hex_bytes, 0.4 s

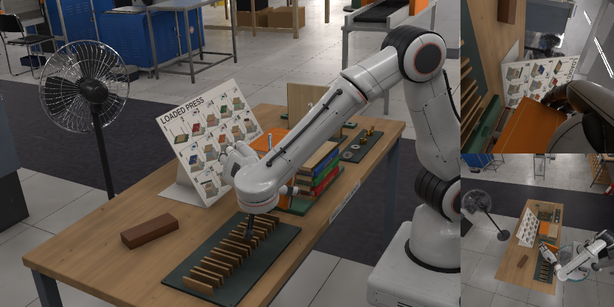R 42 610 1176, 53 43 73, -76 -13 63, 136, tips 22 -28 168, 30 162 169, 6 162 169, -17 162 165, -40 153 142. Base. Camera 762, -3 41 91, 100 8 0

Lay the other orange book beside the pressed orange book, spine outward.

57E829763930A14AB000080080080080080D7F9800800800800800800800800800800800800
